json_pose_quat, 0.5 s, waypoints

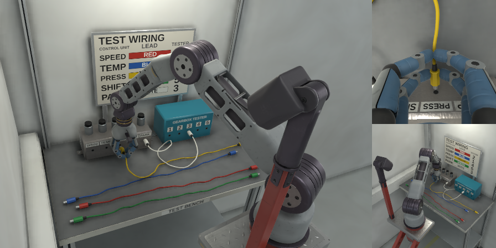R 818 221 53, -2 1 -100, 13 99 0, 0, tips 18 -7 143, 18 7 143, -18 14 146, -18 -12 145. Base. Camera -124 626 905, 67 -49 -56, -53 -84 10
{"arm": {"position": [0.818, 0.221, 0.053], "rotation": [0.008, -0.067, -0.998, -0.003], "gripper": 0.000, "thumb": [0.018, -0.007, 0.143], "index": [0.018, 0.007, 0.143], "middle": [-0.018, 0.014, 0.146], "ring": [-0.018, -0.012, 0.145]}, "base": [0.000, 0.000, 0.000]}

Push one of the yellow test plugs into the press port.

{"arm": {"position": [0.826, 0.221, 0.056], "rotation": [0.008, -0.066, -0.998, -0.003], "thumb": [0.018, 0.016, 0.129], "index": [0.018, -0.026, 0.120], "middle": [-0.018, -0.029, 0.116], "ring": [-0.018, 0.029, 0.117]}}
